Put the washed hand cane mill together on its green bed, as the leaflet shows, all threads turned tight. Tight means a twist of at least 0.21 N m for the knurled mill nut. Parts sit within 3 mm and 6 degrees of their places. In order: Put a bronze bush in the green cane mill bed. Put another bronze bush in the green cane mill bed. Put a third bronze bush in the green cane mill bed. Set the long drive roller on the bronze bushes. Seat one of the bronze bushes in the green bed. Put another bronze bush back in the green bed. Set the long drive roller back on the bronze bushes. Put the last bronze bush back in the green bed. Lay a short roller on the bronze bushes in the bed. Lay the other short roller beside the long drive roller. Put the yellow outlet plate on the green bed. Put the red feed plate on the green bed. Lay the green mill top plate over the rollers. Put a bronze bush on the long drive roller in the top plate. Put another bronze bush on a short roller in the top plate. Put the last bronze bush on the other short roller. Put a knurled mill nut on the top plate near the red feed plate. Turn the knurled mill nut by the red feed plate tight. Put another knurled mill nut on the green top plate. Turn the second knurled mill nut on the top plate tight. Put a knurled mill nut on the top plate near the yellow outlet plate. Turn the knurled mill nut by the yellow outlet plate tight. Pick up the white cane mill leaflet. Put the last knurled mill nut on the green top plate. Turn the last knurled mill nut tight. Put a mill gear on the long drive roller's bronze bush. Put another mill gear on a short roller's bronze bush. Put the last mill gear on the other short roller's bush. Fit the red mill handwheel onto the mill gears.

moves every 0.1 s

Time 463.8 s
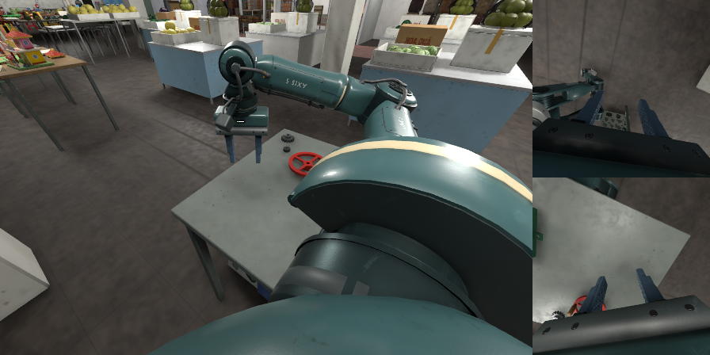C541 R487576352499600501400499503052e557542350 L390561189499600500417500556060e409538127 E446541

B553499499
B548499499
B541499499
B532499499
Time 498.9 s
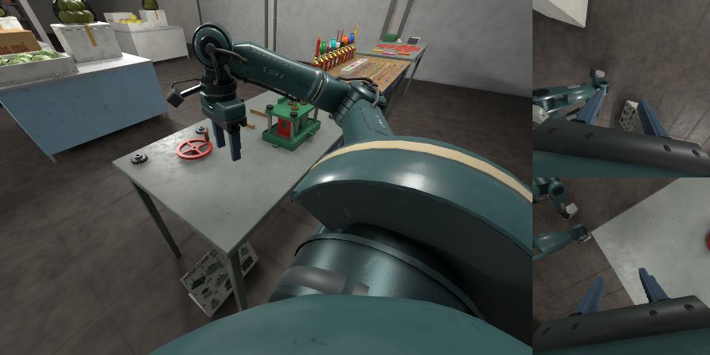C541 R477569351499600500438500579060e545543353 L390560189499600500417499556060e411538125 E446541

B528514508
B531515509
B534516510
B536518511
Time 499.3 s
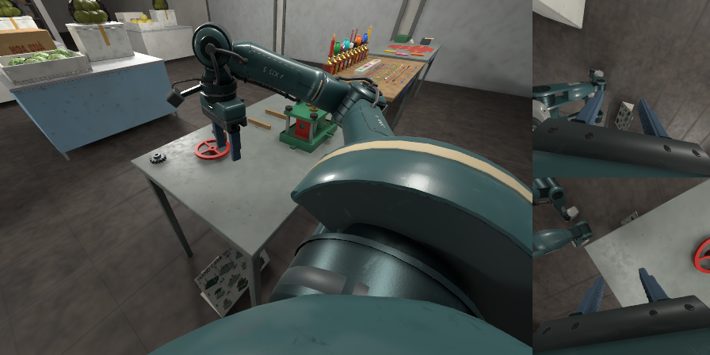C541 R477570351499600500438500579060e547543352 L390560189499600500417499556060e412538124 E446541

B538519511
B541521512
B543522513
B546523514
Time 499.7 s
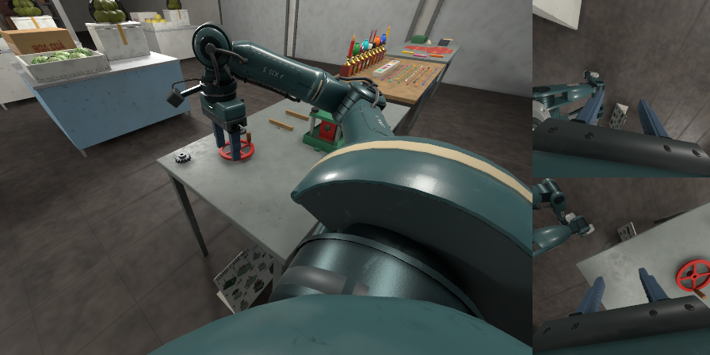C541 R477570351499600500438500579060e547543352 L390560189499600500417499556060e412538125 E446541

B549524514
B551525515
B553526516
B554527516
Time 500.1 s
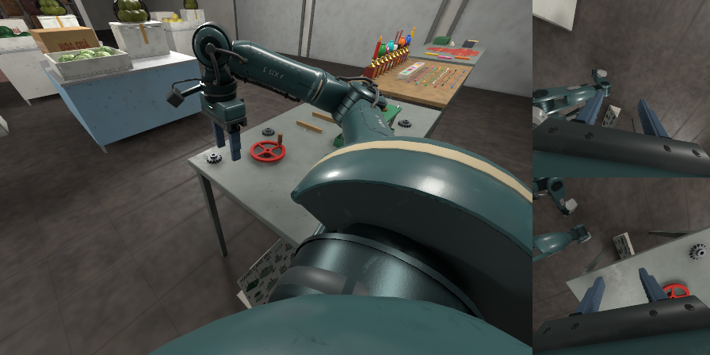C541 R477570351499600500438500579060e543543353 L390560189499600500417499556060e409538124 E446541

B556528516
B559530517
B559530518
B561531518
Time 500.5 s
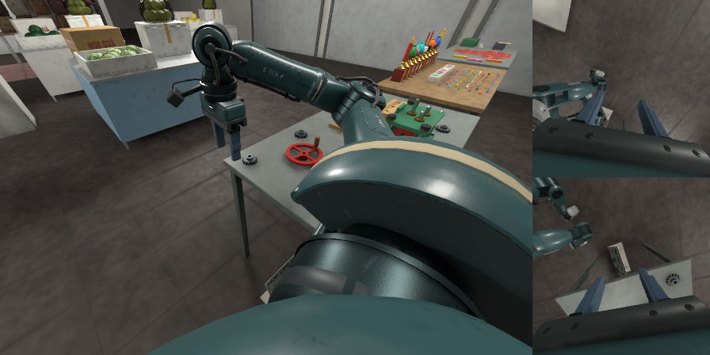C541 R477570351499600500438500579060e542543353 L390560189499600500417499556060e409538124 E446541

B562531518
B564533519
B565533519
B565533519
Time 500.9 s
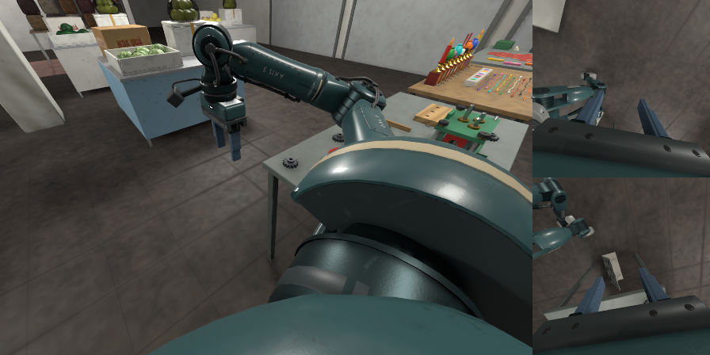C541 R477570351499600500438500579060e547543352 L390561189499600500417500556060e412538125 E446541

B567534520
B567534520
B567534520
B568534520
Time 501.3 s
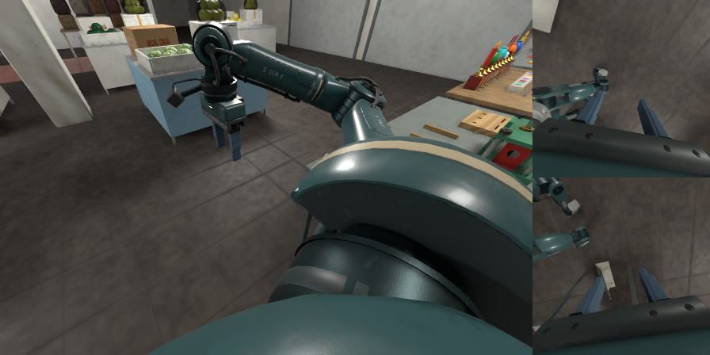C541 R477570351499600500438500579060e547543352 L390560189499600500417499556060e412538125 E446541

B568534520
B569535520
B568535520
B567534520
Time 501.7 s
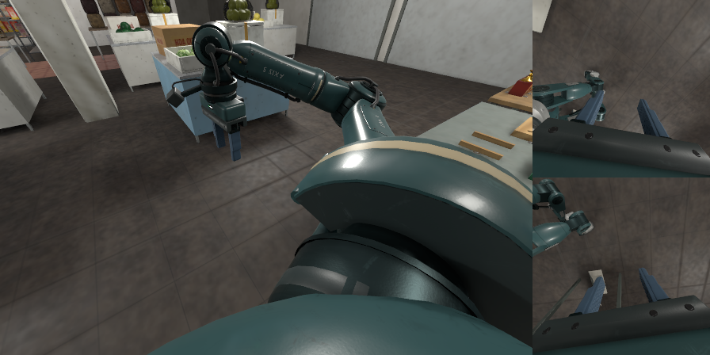C541 R477570351499600500438500579060e542543353 L390560189499600500417500556060e409538124 E446541

B567534520
B567534520
B567534520
B567533519
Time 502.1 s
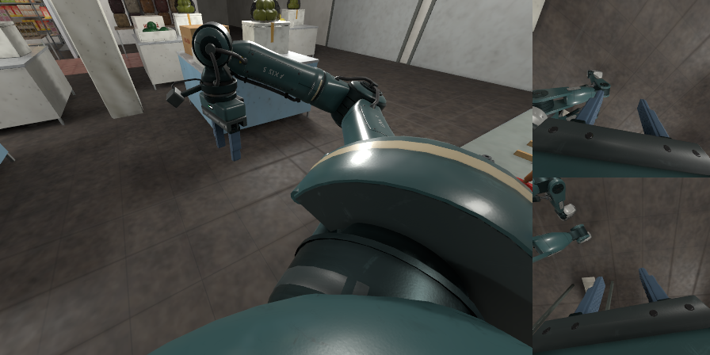C541 R477570351499600500438500579060e547543352 L390560189499600500417499556060e412538125 E446541

B565533519
B564532519
B563532519
B562531518
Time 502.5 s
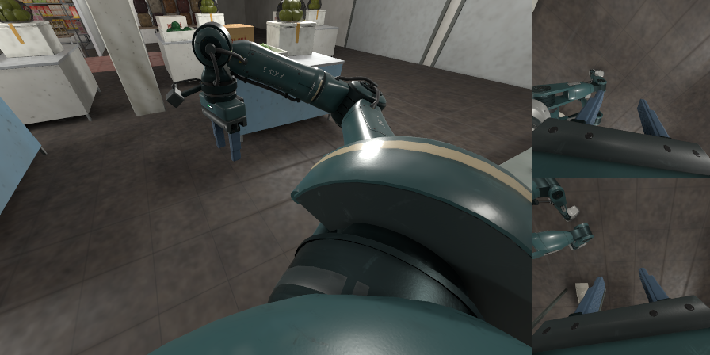C541 R477569352499600500438500579060e542543353 L390560189499600500417499556060e409538125 E446541

B560530517
B557529517
B556529517
B555528516
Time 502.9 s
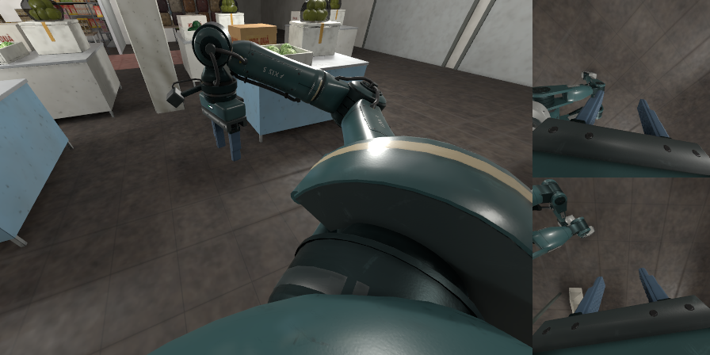C541 R477570351499600500438500579060e547543352 L390560189499600500417500556060e412538125 E446541

B554527516
B551525515
B548524514
B546523514
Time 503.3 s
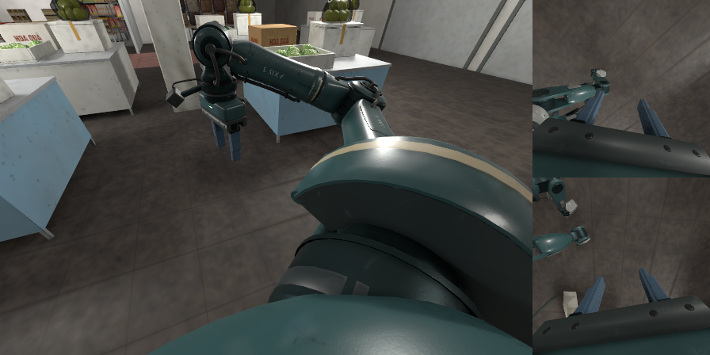C541 R477570351499600500438500579060e547543352 L390560189499600500417500556060e412538125 E446541

B544522513
B542521512
B539519511
B536518511
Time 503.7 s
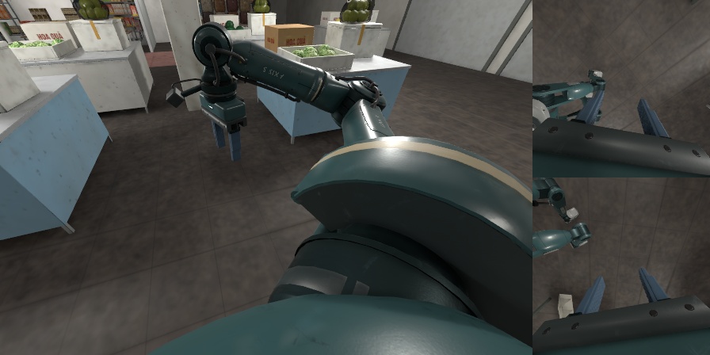C541 R477570351499600500438500579060e544543353 L390561189499600500417500556060e410538125 E446541

B533517510
B531515509
B528514508
B525512508
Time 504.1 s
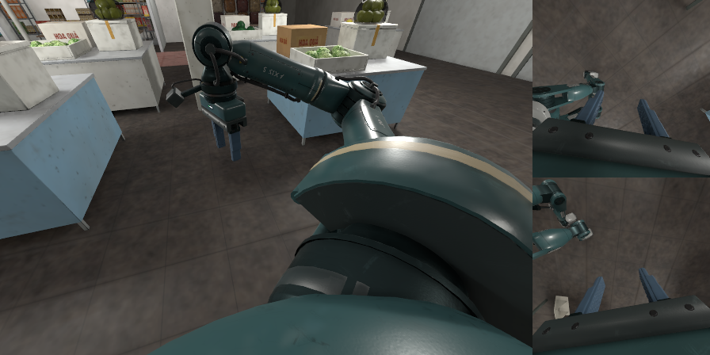C541 R477570351499600500438500579060e547543352 L390560189499600500417500556060e412538125 E446541

B522511507
B519509506
B516508504
B513506503
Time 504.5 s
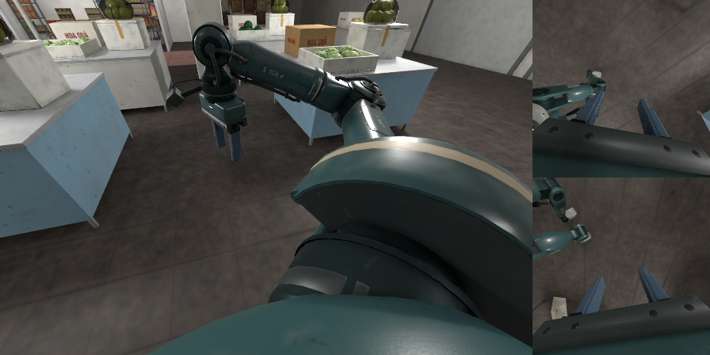C541 R477570351499600500438500579060e547543352 L390560189499600500417500556060e412538125 E446541

B510505503
B507503502
B504502501
hold
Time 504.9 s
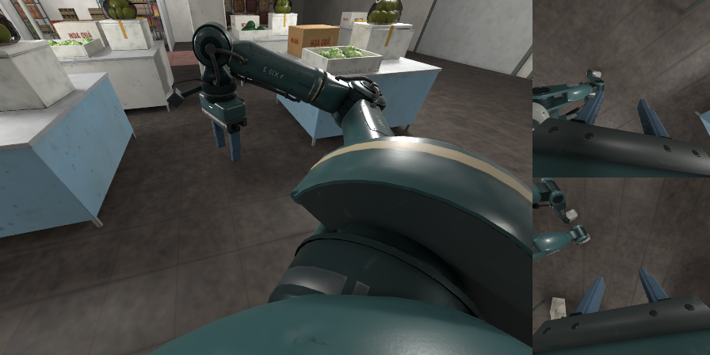C541 R477570351499600500438500579060e547543352 L390560189499600500417500556060e412538125 E446541

hold
hold
hold
hold
B499500500
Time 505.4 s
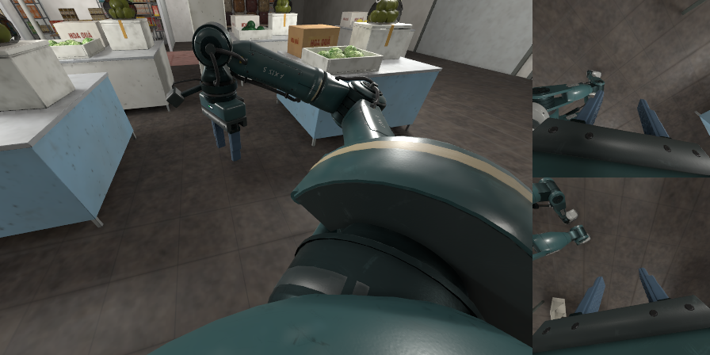C541 R477570351499600500438500579060e547543352 L390560189499600500417500556060e412538125 E446541

B497499499
B494497498
B491495498
B487494497
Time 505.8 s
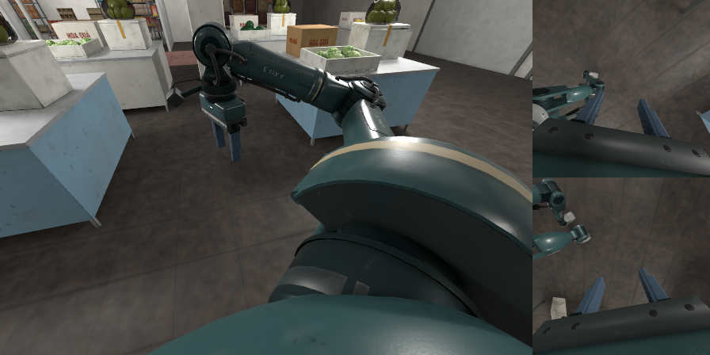C541 R477570351499600500438500579060e547543352 L390560189499600500417500556060e412538125 E446541

B484493496
B481492494
B478490494
B474489493
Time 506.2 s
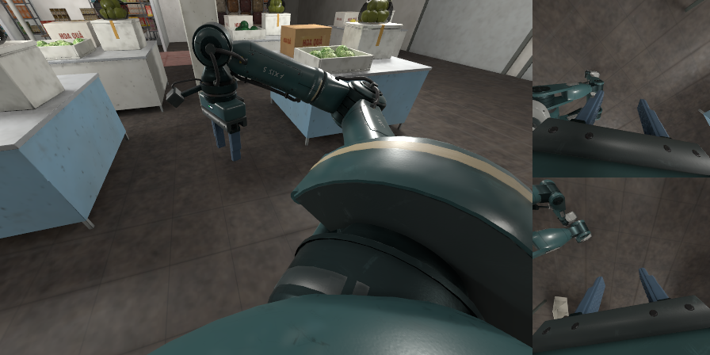C541 R477570351499600500438500579060e547543352 L390560189499600500417500556060e412538125 E446541

B471487493
B469486492
B466485491
B463484490
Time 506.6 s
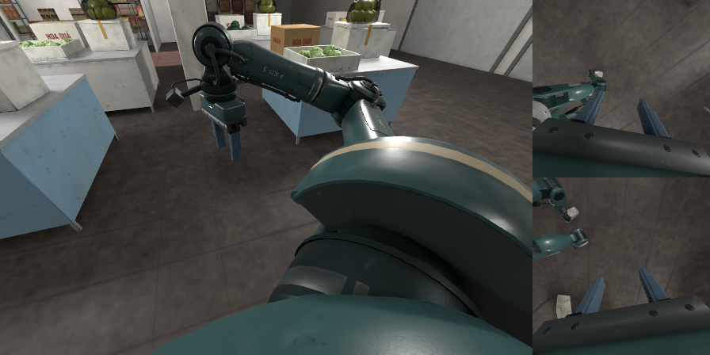C541 R477570351499600500438500579060e550543352 L390560189499600500417500556060e414538124 E446541

B460483489
B457482488
B455480488
B453479488
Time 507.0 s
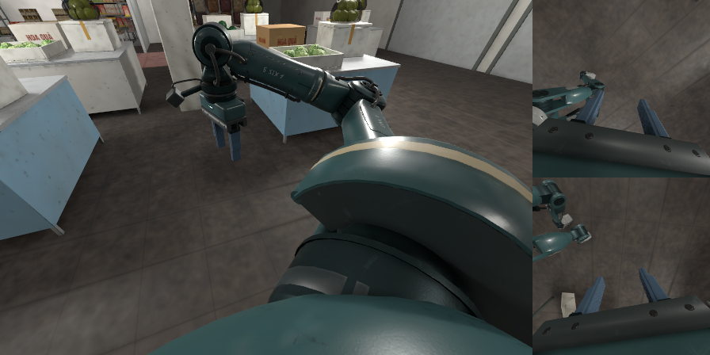C541 R477570351499600500438500579060e550543352 L390560189499600500417500556060e414538125 E446541

B450478487
B448477486
B446477485
B443476484
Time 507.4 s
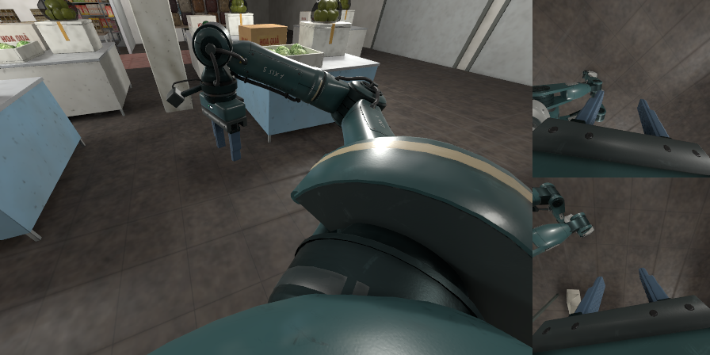C541 R477570351499600500438500579060e551543351 L390560189499600500417500556060e415538124 E446541

B441475484
B441474485
B439473484
B437473483
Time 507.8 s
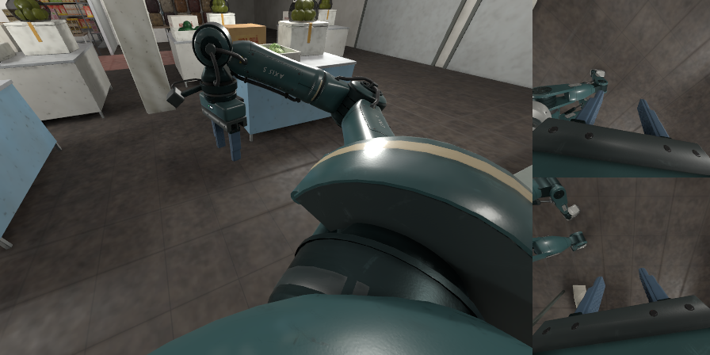C541 R477570351499600500438500579060e547543352 L390560189499600500417500556060e412538125 E446541

B435472483
B433471482
B434472482
B433471482
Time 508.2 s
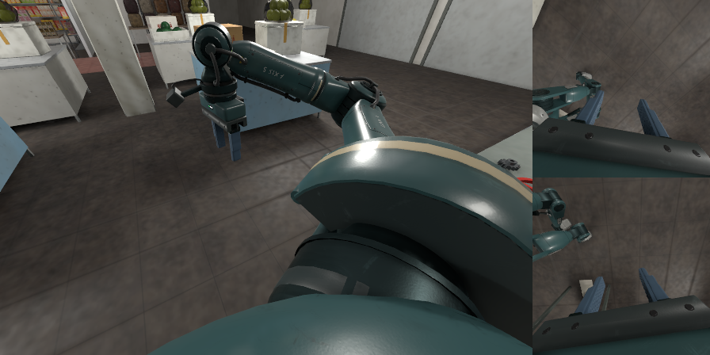C541 R477570351499600500438500579060e547543352 L390560189499600500417500556060e412538124 E446541

B431470482
B430470481
B429470481
B430470481
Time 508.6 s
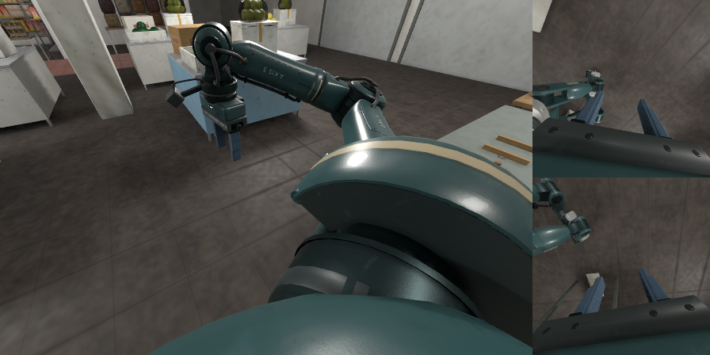C541 R477570351499600500438500579060e552543351 L390560189499600500417500556060e415538124 E446541

B430470482
B430470481
B429470481
B430470481
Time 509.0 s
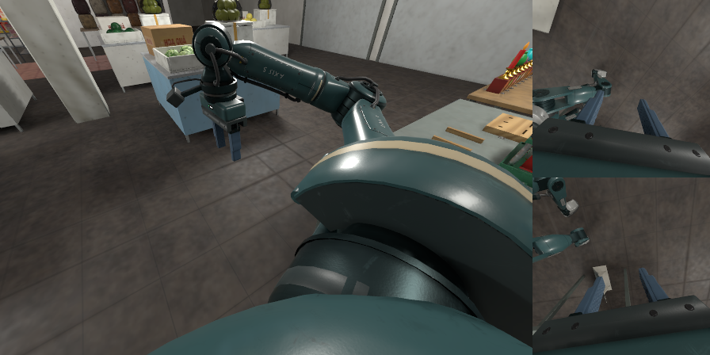C541 R477570351499600500438500579060e547543352 L390560189499600500417500556060e412538125 E446541

B430470482
B432470482
B431470482
B434471482
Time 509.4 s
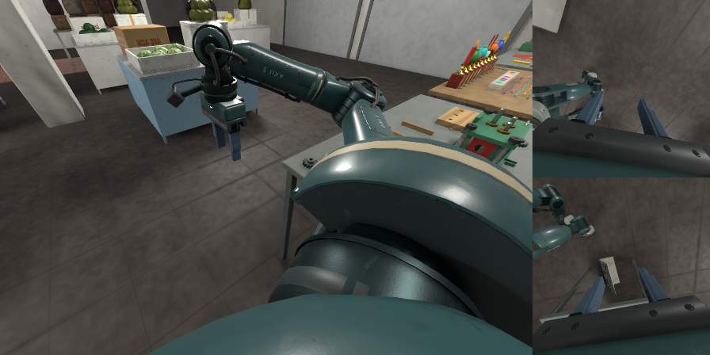C541 R477570351499600500438500579060e547543352 L390560189499600500417500556060e412538125 E446541

B434472482
B435472482
B437473483
B438473484
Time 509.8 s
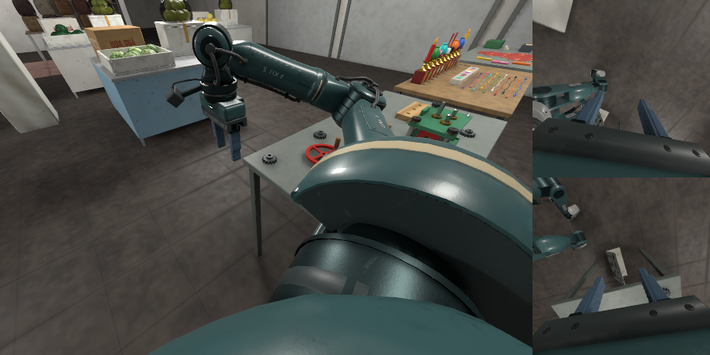C541 R477570351499600500438500579060e547543352 L390560189499600500417499556060e412538125 E446541

B439474484
B441475484
B443476485
B446476486
